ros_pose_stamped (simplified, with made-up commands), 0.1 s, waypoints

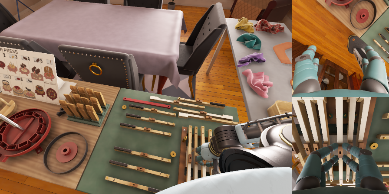R 165 -328 81, -2 0 -100, 61 79 -1, 7, tips 18 -12 131, 19 12 131, -19 12 131, -19 -11 131. L 339 407 371, 0 0 -100, 0 -100 0, 112, tips 19 66 131, 19 -66 131, -19 -66 131, -19 66 131. Base. Camera 120 -31 730, 56 -25 -79, -41 -91 0
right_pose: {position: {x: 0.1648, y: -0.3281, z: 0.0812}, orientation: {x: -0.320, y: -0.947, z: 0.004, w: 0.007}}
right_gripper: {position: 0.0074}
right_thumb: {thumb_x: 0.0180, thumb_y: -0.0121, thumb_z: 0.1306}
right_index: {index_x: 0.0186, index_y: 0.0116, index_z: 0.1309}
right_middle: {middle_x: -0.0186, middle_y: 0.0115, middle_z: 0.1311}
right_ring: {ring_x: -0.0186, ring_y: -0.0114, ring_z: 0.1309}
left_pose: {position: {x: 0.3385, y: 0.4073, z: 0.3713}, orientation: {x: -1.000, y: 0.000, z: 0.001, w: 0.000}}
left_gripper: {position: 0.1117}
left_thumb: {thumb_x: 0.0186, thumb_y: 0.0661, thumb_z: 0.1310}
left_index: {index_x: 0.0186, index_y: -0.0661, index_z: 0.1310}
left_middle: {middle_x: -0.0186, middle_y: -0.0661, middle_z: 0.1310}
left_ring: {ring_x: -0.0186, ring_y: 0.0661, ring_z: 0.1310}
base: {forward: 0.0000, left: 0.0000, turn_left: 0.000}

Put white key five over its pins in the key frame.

right_pose: {position: {x: 0.1646, y: -0.3276, z: 0.0649}, orientation: {x: -0.316, y: -0.949, z: 0.004, w: 0.007}}
right_gripper: {position: 0.0000}
right_thumb: {thumb_x: 0.0187, thumb_y: -0.0078, thumb_z: 0.1297}
right_index: {index_x: 0.0196, index_y: 0.0049, index_z: 0.1281}
right_middle: {middle_x: -0.0176, middle_y: 0.0054, middle_z: 0.1289}
right_ring: {ring_x: -0.0176, ring_y: -0.0055, ring_z: 0.1288}
left_pose: {position: {x: 0.3383, y: 0.4072, z: 0.3714}, orientation: {x: -1.000, y: 0.000, z: 0.000, w: 0.000}}
base: {forward: -0.0002, left: 0.0004, turn_left: 0.000}
